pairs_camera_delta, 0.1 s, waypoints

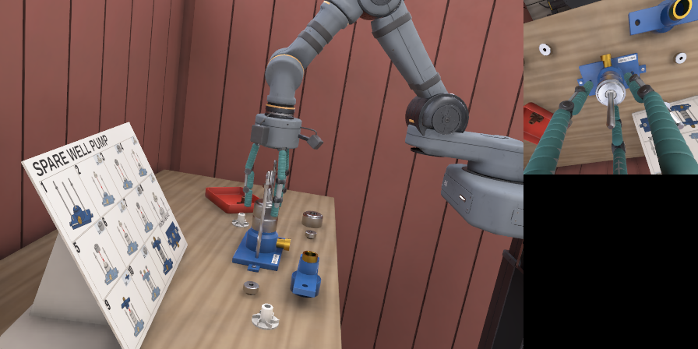R 12 67 1009, -13 97 23, 37 26 -89, 72. Base. Camera 410, 13 -96 -23

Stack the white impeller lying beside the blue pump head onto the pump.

position x=+6 y=-46 z=-11 rotation rx=-0.1 ry=+0.0 rz=+0.1 | base forward=+0 left=+0 turn_left=+0.0
